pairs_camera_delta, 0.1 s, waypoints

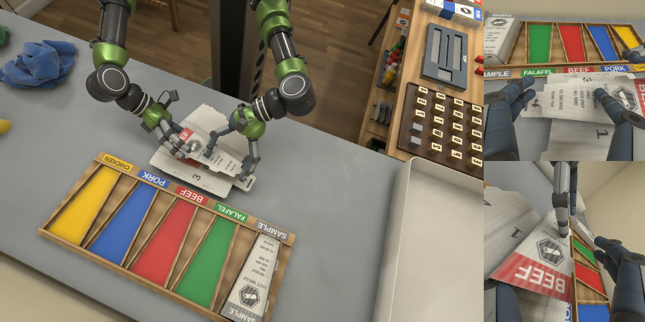R -133 -34 668, 72 69 3, -13 18 -98, 90, tips 0 -54 145, 12 53 147, -12 53 147. L -38 6 653, -46 85 26, -84 -51 18, 91, tips 0 55 145, 12 -52 147, -12 -52 147. Base. Camera 676, 7 -44 -89

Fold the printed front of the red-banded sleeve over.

R: position x=+0 y=+0 z=+4 rotation rx=-0.2 ry=+0.0 rz=+0.9 grip=+9 thumb thumb_x=+0 thumb_y=-8 thumb_z=-1 index index_x=+0 index_y=+0 index_z=+0 middle middle_x=+0 middle_y=+0 middle_z=+0 | L: position x=+4 y=+3 z=+6 rotation rx=+3.6 ry=-1.2 rz=-1.9 grip=-1 thumb thumb_x=+0 thumb_y=-2 thumb_z=+0 index index_x=+0 index_y=+0 index_z=+0 middle middle_x=+0 middle_y=+0 middle_z=+0 | base forward=+0 left=+0 turn_left=+0.0
